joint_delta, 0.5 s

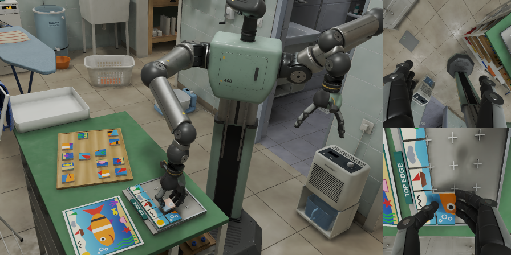R joints 96 17 -120 69 -72 13 6, 616 -183 55, -4 -11 -99, -72 70 -4, 32, tips 0 -26 145, 23 24 146, 0 24 147, -23 24 147. L joints -19 140 36 113 -75 44 -126, 454 306 381, 0 0 -100, 0 -100 0, 126, tips 0 76 145, 23 -74 147, 0 -74 147, -23 -74 147. Torso joints 815. Base. Camera 1637 46 1003, -85 -14 -51, -20 98 7

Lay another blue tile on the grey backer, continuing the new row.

R491495495488502500495485t500514495i500493498m500492498r500493498 B500500500
